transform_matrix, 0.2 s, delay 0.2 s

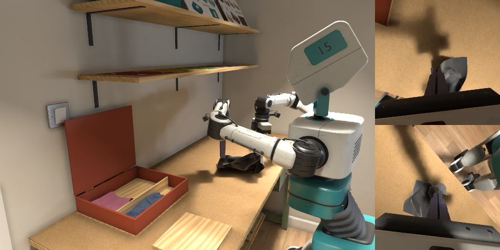R 363 -124 123, 5 1 -100, -75 66 -3, 2. L 504 -15 109, 0 -4 -100, 67 -74 3, 3. Base. Camera -179 1092 596, 62 -75 -25, -77 -63 -1
right matrix: -0.663 -0.747 0.045 0.363 -0.748 0.664 0.006 -0.124 -0.034 -0.030 -0.999 0.123; gripper: 0.002
left matrix: 0.742 0.671 -0.003 0.504 0.670 -0.741 -0.037 -0.015 -0.027 0.026 -0.999 0.109; gripper: 0.003
base: 0.000 0.000 0.000

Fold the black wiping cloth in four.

right matrix: -0.551 -0.830 0.087 0.370 -0.832 0.554 0.011 -0.124 -0.057 -0.066 -0.996 0.158; gripper: 0.004
left matrix: 0.636 0.771 0.019 0.489 0.770 -0.633 -0.074 0.007 -0.045 0.062 -0.997 0.147; gripper: 0.004
